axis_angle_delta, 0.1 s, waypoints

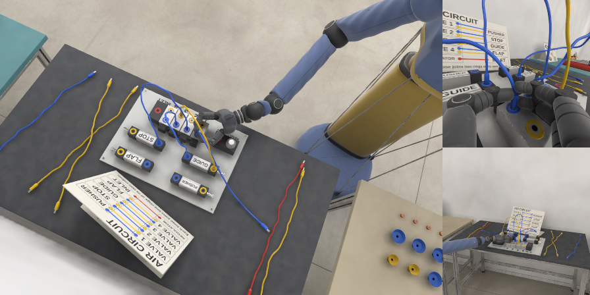R 664 -729 80, 81 -57 -14, -57 -82 9, 1, tips 0 -15 157, 15 5 158, -15 12 161. Base. Camera 1057 -478 1251, -32 -10 -94, -56 82 10

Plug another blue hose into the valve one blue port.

position: 0.0 0.0 0.0; rotation: 0.79 -0.40 0.46 0.1; gripper: 0.0; thumb: 0.0 1.5 -0.9; index: 0.0 -0.9 -0.6; middle: 0.0 -1.7 -0.9
base: 0.0 0.0 0.0
